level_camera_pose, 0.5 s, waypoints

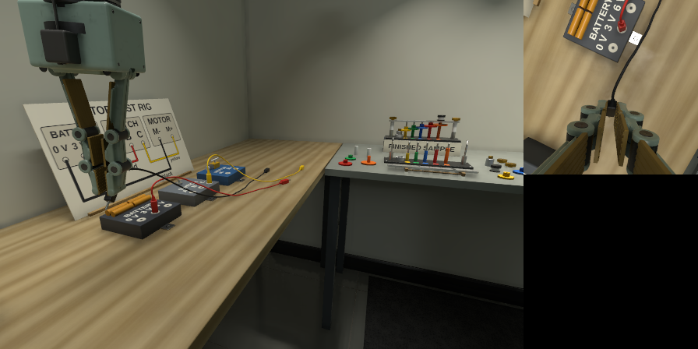R -249 129 416, -7 100 4, 99 8 -10, 12. Camera 283, -1 29 96, 100 2 0
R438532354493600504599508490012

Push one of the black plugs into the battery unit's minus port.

R437530365494593536600503508000
